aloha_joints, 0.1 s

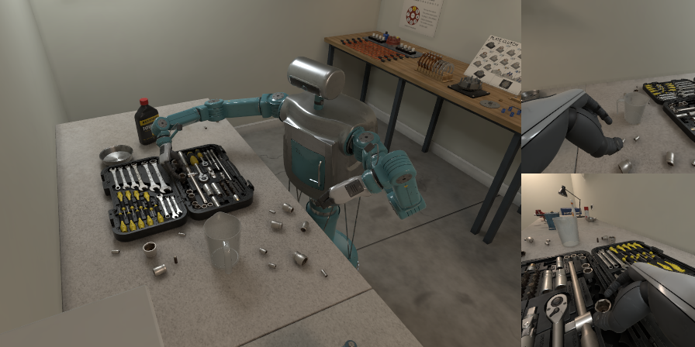R joints 90 51 -71 56 126 -75 -17, 606 -302 905, -36 53 -77, 86 50 -6, 20, tips 15 22 124, 15 71 125, 7 43 73. L joints 86 62 -16 81 97 -101 27, 519 394 1143, -6 -61 -79, -100 9 0, 17, tips 15 -24 124, 15 -70 126, 7 -43 74. Torso joints 192. Base. Camera 1190 894 1807, -53 -62 -57, -76 65 1
[1.501, 1.085, -0.279, 1.407, 1.685, -1.766, 0.468, 0.18, 0.015, -0.024, 0.124, 0.015, -0.070, 0.126, 0.007, -0.043, 0.074, 1.567, 0.890, -1.241, 0.984, 2.192, -1.306, -0.302, 0.21, 0.015, 0.022, 0.124, 0.015, 0.071, 0.125, 0.007, 0.043, 0.073, 0.192, 0.000, 0.000, 0.000]

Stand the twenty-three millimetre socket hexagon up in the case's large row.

[1.501, 1.085, -0.279, 1.407, 1.685, -1.767, 0.468, 0.17, 0.015, -0.025, 0.124, 0.015, -0.069, 0.126, 0.007, -0.043, 0.074, 1.572, 0.891, -1.241, 0.986, 2.191, -1.309, -0.297, 0.21, 0.015, 0.022, 0.124, 0.015, 0.071, 0.125, 0.007, 0.044, 0.074, 0.192, 0.000, 0.000, 0.000]
